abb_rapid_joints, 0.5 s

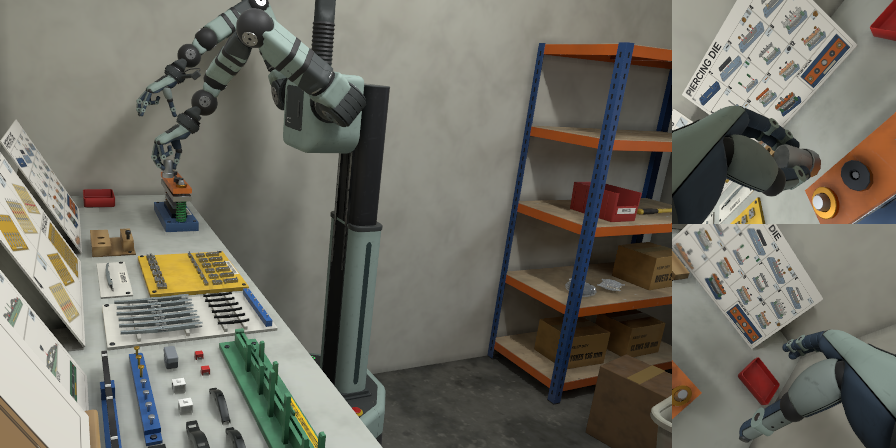R joints 165 17 14 121 18 -7 -12, 495 -198 297, 0 0 -100, 99 10 0, 81, tips 13 -11 103, 20 89 104, 5 90 105, -9 34 56. L joints 128 3 52 109 54 11 15, 501 24 178, 0 0 -100, -100 -4 0, 18, tips 13 -20 104, 20 -50 105, 5 -50 105, -8 -37 46. Torso joints 801. Base. Camera 734 1626 470, -41 -87 -26, -91 41 8
T_ROB_R: MoveAbsJ [164.5,17.4,13.5,121.4,18.0,-6.9,-12.5], vmax, fine, tool0;
T_ROB_R: g_MoveTo 80.6;
T_ROB_R: Set_thumb [12.6,-10.6,103.2];
T_ROB_R: Set_index [19.7,88.9,104.3];
T_ROB_R: Set_middle [5.5,89.6,105.3];
T_ROB_R: Set_ring [-8.5,33.9,55.5];
T_ROB_L: MoveAbsJ [127.8,2.5,51.7,109.4,54.5,11.2,15.0], vmax, fine, tool0;
T_ROB_L: g_MoveTo 18.0;
T_ROB_L: Set_thumb [13.0,-19.5,104.3];
T_ROB_L: Set_index [19.7,-49.8,105.4];
T_ROB_L: Set_middle [4.6,-50.4,105.3];
T_ROB_L: Set_ring [-8.3,-36.6,46.5];
Set_torso [801.4];
Set_base [0.0,0.0,0.0];

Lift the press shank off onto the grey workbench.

T_ROB_R: MoveAbsJ [164.6,17.7,13.3,121.6,17.9,-6.8,-12.7], vmax, fine, tool0;
T_ROB_R: Set_thumb [12.5,-10.3,103.3];
T_ROB_R: Set_index [19.2,89.0,104.3];
T_ROB_R: Set_ring [-8.5,33.9,55.4];
T_ROB_L: MoveAbsJ [120.5,24.6,38.5,108.7,25.6,16.2,-34.8], vmax, fine, tool0;
T_ROB_L: g_MoveTo 3.2;
T_ROB_L: Set_thumb [13.0,-34.5,100.3];
T_ROB_L: Set_index [18.1,-40.7,102.0];
T_ROB_L: Set_middle [5.4,-43.9,102.3];
T_ROB_L: Set_ring [-8.3,-36.6,46.4];
Set_base [-0.1,0.0,0.0];
